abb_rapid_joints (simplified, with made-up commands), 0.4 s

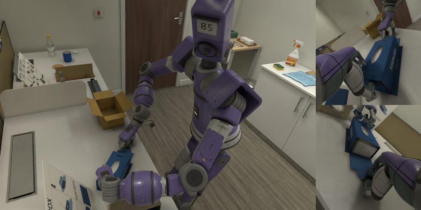R joints 54 50 -89 116 0 -44 67, 374 -83 834, 13 8 -99, 85 50 15, 5, tips 17 33 106, 18 61 107, 6 44 74, -10 40 66. L joints 53 33 -39 64 99 -70 -81, 501 144 888, 3 -27 -96, -12 95 -27, 33, tips 16 -14 109, 15 -80 110, 6 -43 74, -10 -40 66. Torso joints 513. Base. Camera 539 805 1769, -28 -77 -57, -95 29 8
T_ROB_R: MoveAbsJ [54.3,50.1,-89.3,115.8,0.3,-44.4,66.9], v10, fine, tool0;
T_ROB_R: g_MoveTo 4.6;
T_ROB_R: Set_thumb [17.1,32.7,106.3];
T_ROB_R: Set_index [18.3,61.1,107.5];
T_ROB_R: Set_middle [5.7,43.6,74.3];
T_ROB_R: Set_ring [-9.8,40.0,66.1];
T_ROB_L: MoveAbsJ [52.8,32.9,-39.3,63.9,99.2,-70.3,-80.7], v10, fine, tool0;
T_ROB_L: g_MoveTo 32.6;
T_ROB_L: Set_thumb [16.2,-14.0,108.8];
T_ROB_L: Set_index [15.4,-79.7,109.6];
T_ROB_L: Set_middle [6.1,-43.4,74.5];
T_ROB_L: Set_ring [-10.1,-40.2,66.3];
Set_torso [513.4];
Set_base [0.0,0.0,0.0];

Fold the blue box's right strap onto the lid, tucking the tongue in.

T_ROB_R: MoveAbsJ [63.4,46.3,-93.0,114.1,20.8,-51.5,57.6], v100, fine, tool0;
T_ROB_R: Set_thumb [17.1,32.4,106.7];
T_ROB_R: Set_index [18.1,61.2,107.5];
T_ROB_R: Set_middle [5.6,43.6,74.2];
T_ROB_R: Set_ring [-9.8,40.1,65.5];
T_ROB_L: MoveAbsJ [52.7,32.7,-39.8,63.6,98.5,-70.0,-80.7], v20, fine, tool0;
T_ROB_L: g_MoveTo 29.7;
T_ROB_L: Set_thumb [17.3,-15.0,107.8];
T_ROB_L: Set_index [15.4,-75.8,110.5];
T_ROB_L: Set_middle [6.1,-43.4,74.6];
T_ROB_L: Set_ring [-10.1,-40.7,65.8];
Set_base [0.0,-0.1,0.0];
